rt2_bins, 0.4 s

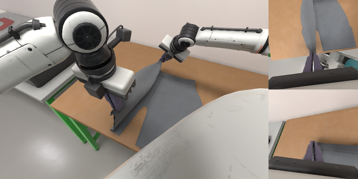R 517 -520 918, 55 -26 -79, -80 -42 -42, 6. L 346 -129 1003, 8 -15 -99, -88 -47 0, 5. Base. Head -36 49. Camera 134 -46 1329, 54 -38 -75, -58 -81 0

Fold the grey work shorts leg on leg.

0 119 124 129 129 120 126 243 113 121 131 128 128 128 255 128 128 128 128 128
